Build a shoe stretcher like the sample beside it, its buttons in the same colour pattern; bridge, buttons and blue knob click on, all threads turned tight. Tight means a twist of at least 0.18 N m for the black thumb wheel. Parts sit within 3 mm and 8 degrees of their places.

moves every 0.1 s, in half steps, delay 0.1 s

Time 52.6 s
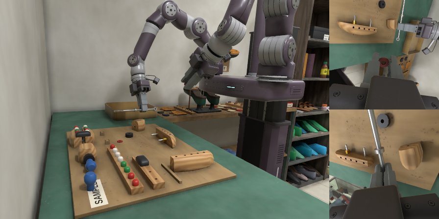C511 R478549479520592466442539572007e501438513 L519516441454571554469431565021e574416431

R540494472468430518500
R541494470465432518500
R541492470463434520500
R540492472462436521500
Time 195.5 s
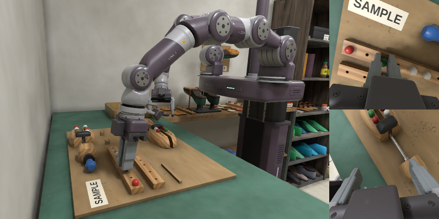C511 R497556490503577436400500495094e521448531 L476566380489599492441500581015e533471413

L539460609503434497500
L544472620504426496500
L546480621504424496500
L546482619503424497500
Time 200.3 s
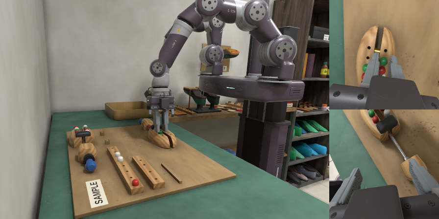C511 R497556490503577436400500495094e521448531 L499561443506599487409500459022e536446451

L462448451503548500508
L445462431501564501500
L435482421501572501500
L432496415500576503500
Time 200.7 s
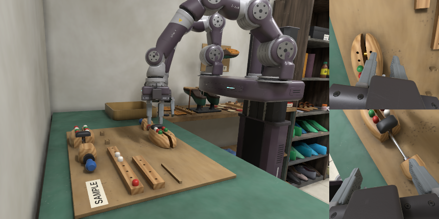C511 R497556491503577436400500495094e521448531 L491552435502599488401500488030e537443445

L432500415497576503500
L432502415496578504500
L435508418496576504500
L442528428493574504500
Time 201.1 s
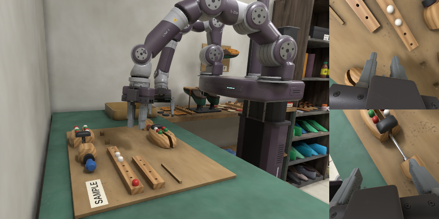C511 R497556490503577436400500495094e521448531 L476551417494599489410499543030e533451435

L450546439493568504500
L467550462493548504500
L486540483496524504500
L496520496497510503500
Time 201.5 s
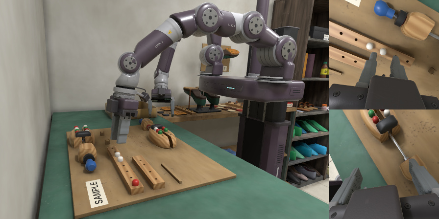C511 R497556490503577436400500495094e522448531 L466558405488599490436500577030e529465428

L501506501
hold
hold
L501520499
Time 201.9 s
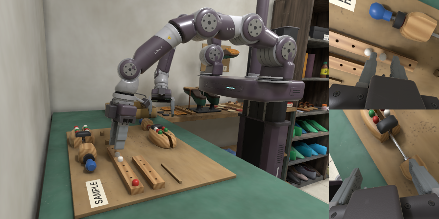C511 R497556490503577436400500495094e522448531 L465562404486598490442500582030e528467427

L501538496
L500532497
L501514499500500500470
L501502501
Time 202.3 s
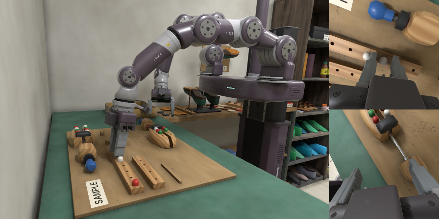C511 R497556490503577436400500495094e521448531 L464568403486599490442500582030e528472427

hold
hold
L503500500
hold
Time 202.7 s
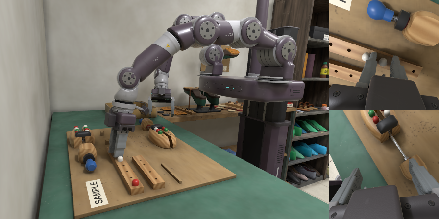C511 R497556490503577436400500495094e522448531 L464569403486599490442500582030e527473427

hold
hold
L503496500
L503488500
L507474504500496500500
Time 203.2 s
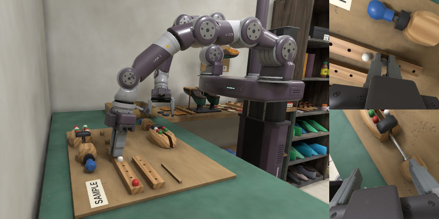C511 R497556490503577436400500495094e521448531 L464568403486599490442500582015e527473427

L528460528503476500500
L555454555504452499500
L572460575504436496500
L579472582504428496500
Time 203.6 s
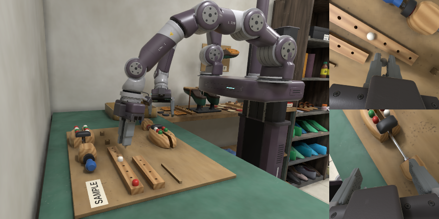C511 R497556490503577436400500495094e521448531 L470562409488599489429499570015e530461430

L581482583504424496500
L581484583503422497500
L581482583500422497500
L582480582500424497500
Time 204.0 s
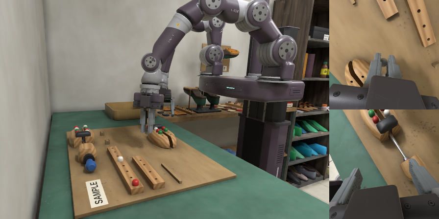C511 R497556490503577436400500495094e521448531 L486557426496599486403499524015e535448441

L579484579497426497500
L575488575497430497500
L555498555499450499500
L533506532499472499500
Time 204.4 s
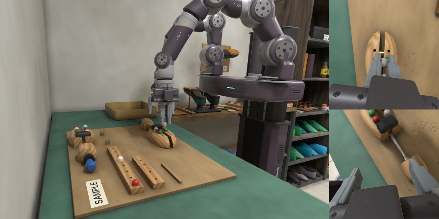C511 R497556491503577436400500495094e521448531 L504554444506599484406500467015e540441451

L516508516499488499500
L506502506500496500500
hold
hold
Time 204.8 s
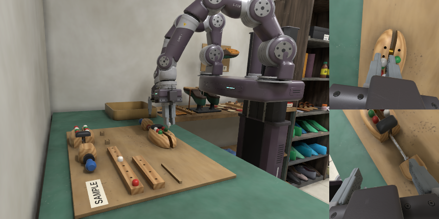C511 R497556490503577436400500495094e521448531 L506555447508598484409500459015e541440454

L501512499
L500522500
L500524500
L501518499
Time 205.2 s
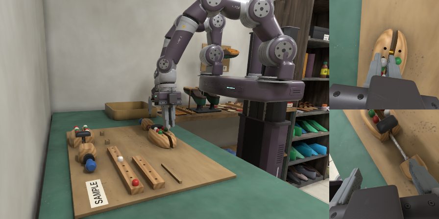C511 R497556490503577436400500495094e521448531 L506558447508598484409501459015e540442454

L501516499
L503516500
L503516500
L503516500
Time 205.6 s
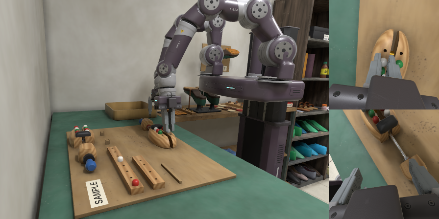C511 R497556490503577436400500495094e521448531 L506562447508598484409501459015e538445454

L503520500
L503524500
L503524500
hold
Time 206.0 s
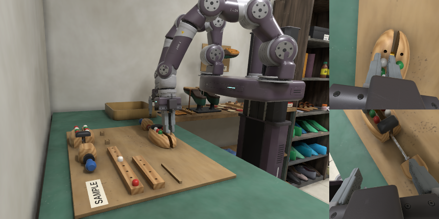C511 R498556490503577436400500495094e521448531 L506563447507598484409500459015e537446454

L503512500
L503504500
L503496500
L503490500
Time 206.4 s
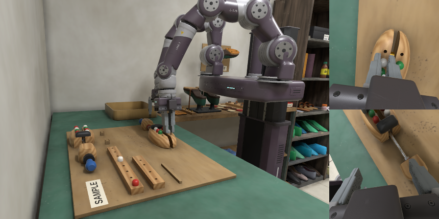C511 R497556490503577436400500495094e521448531 L506563447507598484409500459015e538446454

hold
L503492500
hold
hold
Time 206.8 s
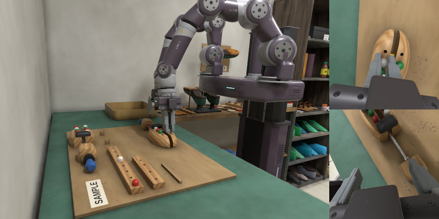C511 R497556491503577436400500495094e521448531 L506562447508598484409501459015e538446454

L501502499
L501508499500500500510
L503506500501500501507
L503500500
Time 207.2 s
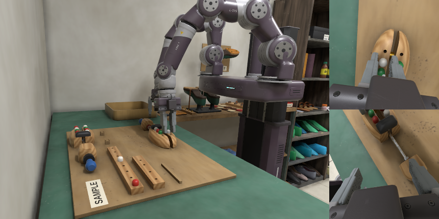C511 R497556490503577436400500495094e521448531 L506563447508598484409501459025e538446454

L503494500
L501486499
L503476500
L499468496500504500500
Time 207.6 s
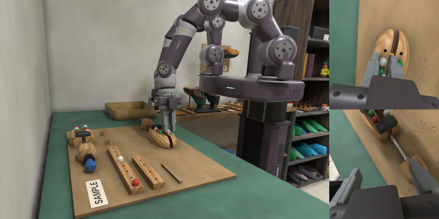C511 R497556490503577436400500495094e521448531 L506561447507599485409500459022e538445454

L479456468501524499500
L456446436504548499508
L439460411506564500500
L429482398506572500500
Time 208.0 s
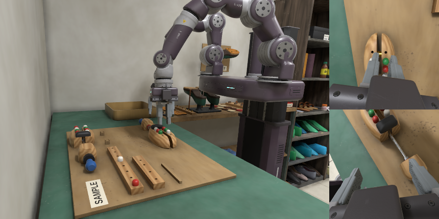C511 R497556491503577436400500495094e521448531 L501553440505599485403501476022e540441450

L426496393503576500500
L426498393501578501500
L426500393500578503500
L428508397499576504500
